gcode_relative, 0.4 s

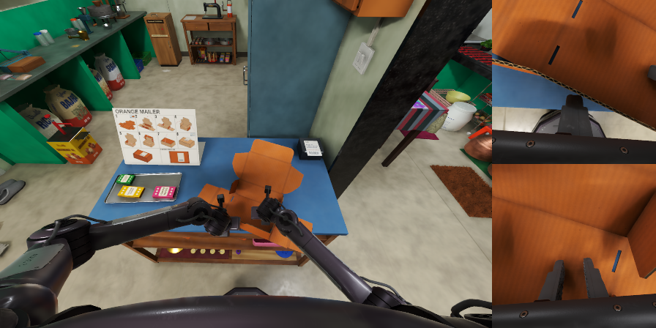R 467 -76 818, 33 0 -95, -1 -100 0, 25. L 418 69 836, 32 -11 -94, -3 -99 10, 0. Base. Head 0 50. Camera 131 2 1577, 64 0 -77, 0 -100 0

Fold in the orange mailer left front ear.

T1 G91 G1 X-0.1 Y-0.3 Z0.0
T2 G91 G1 X25.9 Y6.8 Z44.8 A4.9 B4.4 C-12.4 S0.5
